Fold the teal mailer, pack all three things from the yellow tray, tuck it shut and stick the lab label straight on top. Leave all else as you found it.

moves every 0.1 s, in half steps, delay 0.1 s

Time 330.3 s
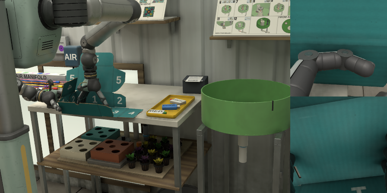C517 R425636679499600501410499543126t500424645i523574646m500574647r477574646e478524644 L398631687594515469468508406126t500596632i523522599m500418643r477423646e280561682

Lt500495504i500498504m500501501
Lt500493506m500502502
L507498494t500488508i500499503
hold
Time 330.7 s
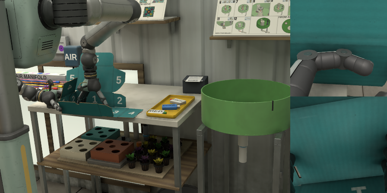C517 R425636679499600501410499543126t500424645i523574646m500574646r477574647e478524644 L398631687594515469467508406126t500593635i523521600m500418643r477423646e280561682

hold
Li500501498
Lt500495503i500501496r500508503
hold
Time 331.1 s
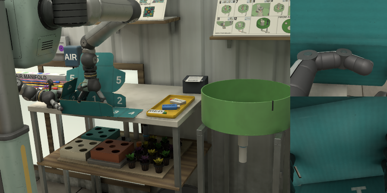C517 R425636679499600501410499543126t500424645i523574646m500574646r477574647e478524644 L398630687594515468467507406126t500588639i523522599m500418643r477423646e280561683

Rt500508503 Li500501497
Rt500508504r500498500 Li500500501
hold
Rt500501500i500509496m500509496r500508497
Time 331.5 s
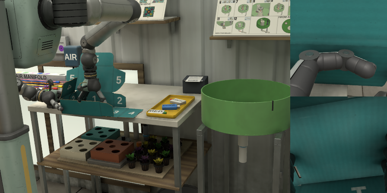C517 R425636679499600501410499543126t500424645i523574647m500574647r477574647e478524644 L398630687594515469467507406126t500588639i523522597m500418643r477423646e280561683

Rt500500499i500517491m500517491r500515492
Rr500516491
Rt500501501i500516490m500516490r500516490
Ri500515489m500515489r500515489 Li500499501
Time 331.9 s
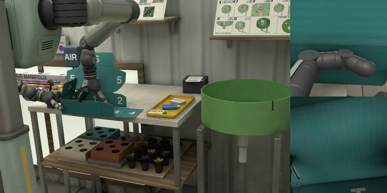C517 R425637679501600500410501544126t500421643i523589639m500589639r477588639e476525645 L399631686594515469468507406126t500588639i523522598m500418643r477424646e280561682

Rt500504502i500511492m500510492r500511492
Ri500504497m500504497r500505496 Lm500501500
Rr500500501
Rm500499501r500498502 Li500500501
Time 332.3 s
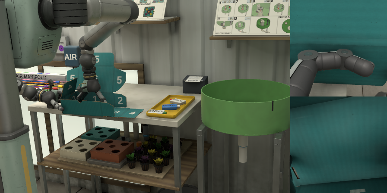C517 R425638679502600500410502544126t500420643i523600631m500600631r477601631e475525645 L399630686594515469468507406126t500588639i523522599m500419643r477424646e280561682

Ri500499501 Lm500502500
Rm500499501
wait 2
R501506494503500512500
R502502491506498517500
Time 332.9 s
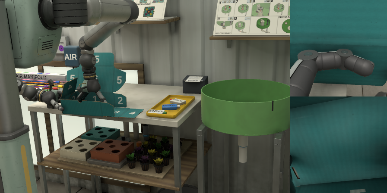C517 R425638679502600500410502544126t500420643i523599632m500599632r477599632e476525645 L399630686594515469468507406126t500588639i523522599m500420643r477424646e280561682

R502496489510494524500
R502492489512492532500
R502490489513494538500
R504490491513496540500
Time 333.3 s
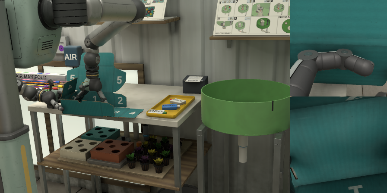C517 R425635678490599504409489539126t500419642i523599632m500599632r477599632e484524639 L399630686594515469468507406126t500588639i523522599m500420643r477424646e280561682

R504490493513498540500
R503492493514500542500e568522423
R503494495514500544500
R503496495514500544500
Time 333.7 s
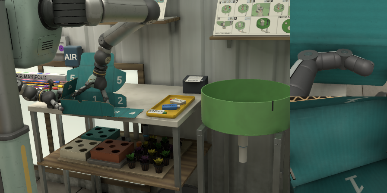C517 R426629678466593513414463535126t500416640i523599632m500599632r477599632e500525623 L399630686594515469468507406126t500588639i523522599m500420643r477424646e280561682

R501498496514500544500
R501500496515500546500
R499502496515500548500
R495504497516500550500
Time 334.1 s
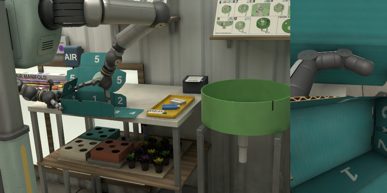C517 R427625677450584520423446533126t500413639i523599632m500599632r477599632e507528613 L399630686594515469468507406126t500588639i523522599m500420643r477424646e280561682

R489506498516500552500
R485510499516500552500e510554453
R480512503517500554500e502560463
R474516502517498556500e495574468
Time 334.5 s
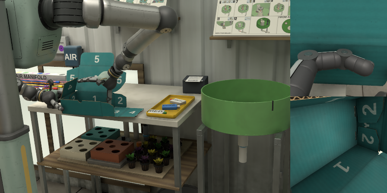C517 R429621677434570527436428528126t500412638i523599632m500599632r477599632e511532602 L399630686594516469468507406126t500588639i523522599m500420643r477424646e280561682

R464520506517498556500
R451524511517498554500 Lm500502502
R499504502499500496500 L499502502
Li500500501r500506503
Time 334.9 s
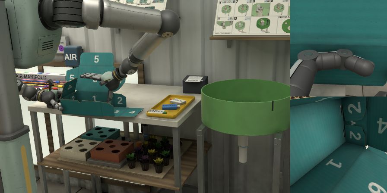C517 R430619677426560531445420526126t500409636i523599632m500599632r477599632e513532599 L398630686594516469468507406126t500588638i523522599m500419643r477424646e280561682

Lt500495503r500505502
Lt500494503m500501501r500504501
Lt500493504m500499500
Lt500495503r500501501
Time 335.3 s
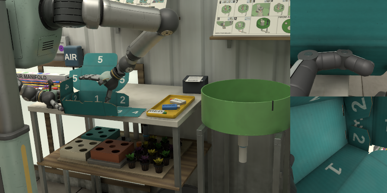C517 R429620679428562530443422526126t500423644i523599632m500599632r477599632e512534598 L398631687594515469468507406126t500584641i523522599m500421645r477429648e280561682

hold
hold
L500500500r500501500
Lt500498501
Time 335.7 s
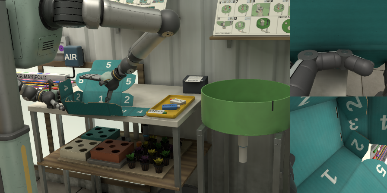C517 R429619678427561530445421526126t500424644i523599632m500599632r477599632e512534598 L398631686594515469468507406126t500581643i523522599m500420644r477429649e280561682

Lt500499501r500501500
Lt500510494
hold
hold
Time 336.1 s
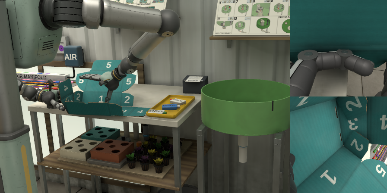C517 R429619678427561530445420525126t500424644i523599632m500599632r477599632e512534598 L399631686594515469468507406126t500584641i523522599m500420644r477429648e280561682

Lt500508495
Lt500507495
R500498498 Lt500506495
Lt500504497
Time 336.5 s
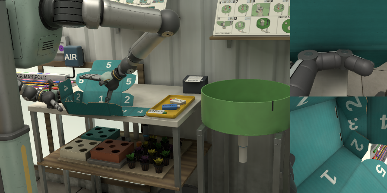C517 R429619678427561530445421526126t500424644i523599632m500599632r477599632e512534598 L399631686594515469468507406126t500593635i523522599m500420644r477429649e280561682

Lt500505496
hold
hold
R496496499501496504500
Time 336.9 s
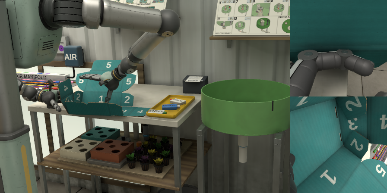C517 R429619678427561530445421526126t500424644i523599632m500599632r477599632e512534598 L398631686594515469468507406126t500598631i523522599m500420644r477429649e280561682

R490492502500492508500 Lt500501499
R479486507502490516500
R470482511505488519500
R463486511505488519500
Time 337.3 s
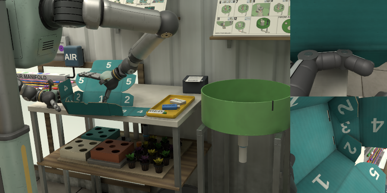C517 R426617680420554526451416521126t500424644i523599632m500599632r477599632e512536600 L398631686594515469468507406126t500599630i523522599m500420644r477429649e280561682

R460492511504494518500
R458496512504498516500e483526523
R457498510503500514500e482524521
R461502509503500512500
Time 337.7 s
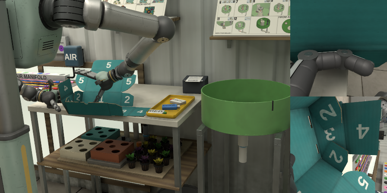C517 R416615683412541524462409517126t500424644i523599632m500599632r477599632e507542605 L398631687594515469468507406126t500599630i523522599m500420644r477429649e280561682

R469508507504502509500
R481512505
R494516501
R500518498
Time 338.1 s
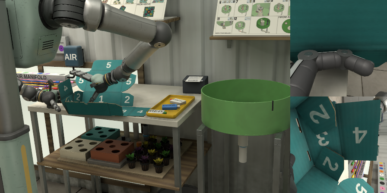C517 R411617685411537525466407515126t500424644i523599632m500599632r477599632e505546607 L398631686594515469468507406126t500599630i523522599m500420644r477429649e280561682

R499516496
R499512496
R499512496
Li500500499
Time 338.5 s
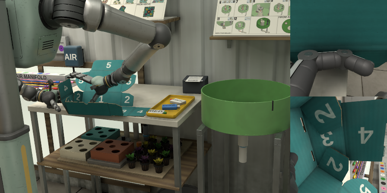C517 R411620684411538526465408515126t500428646i523599632m500599632r477599632e504547607 L399631686594515469468507406126t500599630i523522599m500420644r477429649e280561682

R498508499 Li500499499
hold
hold
R497506497 Li500500501
L500498500500500502500i500501501
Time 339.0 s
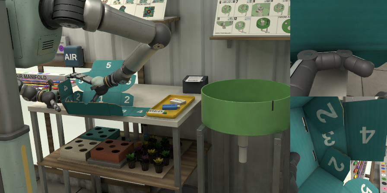C517 R412620685411538525465408515126t500431647i523599632m500599632r477599632e504547608 L399631686594515469468507406126t500599630i523521598m500420644r477429649e280561682

L498498509499502506500i500501502
L496496519500504510500i500501502
L499494533500510518500i500500501
L507494539501514522500i500500499
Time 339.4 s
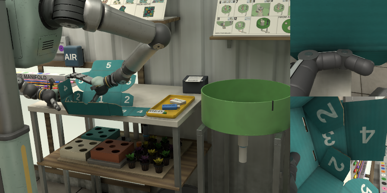C517 R412620684411538526465408515126t500431647i523599632m500599632r477599632e504547607 L398631689592521467465505406126t500599630i523522600m500420644r477429649e280559684

L521492528502512518500
L528494508500510510500i500499498
L524498498
L515500492500502500500i500498500
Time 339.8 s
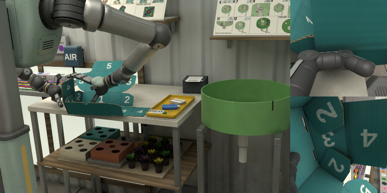C517 R412620685411538525465408515126t500431647i523599632m500599632r477599632e504547607 L402630694586531460457502410126t500599630i523522598m500420644r477429649e286555690

L507500486503500495500i500498502
L501502479504496491500i500499504
L498504466503490485500i500500504
L500504455500484482500i500501502
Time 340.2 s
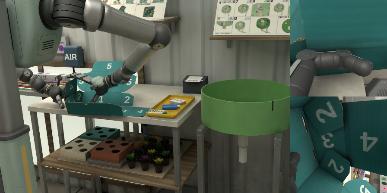C517 R412620685411538525465408515126t500431647i523599632m500599632r477599632e504547607 L404630691588527462459505409126t500599630i523520600m500419644r477429649e287557689

L504500456498478482500i500502501
L506498464497478486500i500503498m500500499
L507498476498482492500i500503496m500499499
L505498487499488496500i500502495m500499499
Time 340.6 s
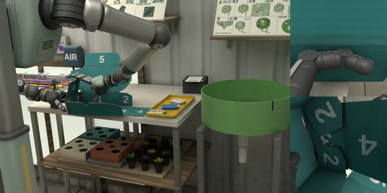C517 R411620684411538525465408515126t500431647i523599632m500599632r477599632e504547607 L405630684595517475474507404126t500599630i523523600m500418643r477425647e281563681

Li500500496m500501500
Li500497499m500502501
hold
L501498494
Lt500486510i500499505
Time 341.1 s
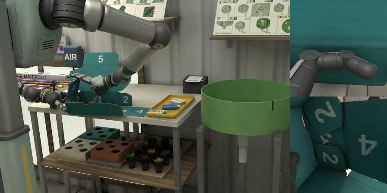C517 R411620684411538525465408516126t500431647i523599632m500599632r477599632e504547607 L405630683597516479478508403126t500599630i523522596m500418643r477424646e280564679

Li500499505m500502502
Lt500486509i500499505m500503502
Lt500487508i500499505m500505503
Lt500489507m500506503
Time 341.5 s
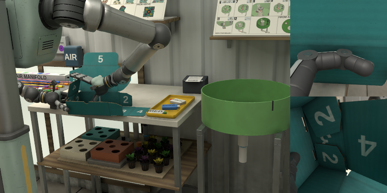C517 R411620684411538525465408516126t500431647i523599632m500599632r477599632e504547607 L405630683596515479477507403126t500590637i523521599m500418643r477424646e280564679

Lt500493505i500500502m500505502
hold
Lt500490505i500501496m500499499
Lt500486507
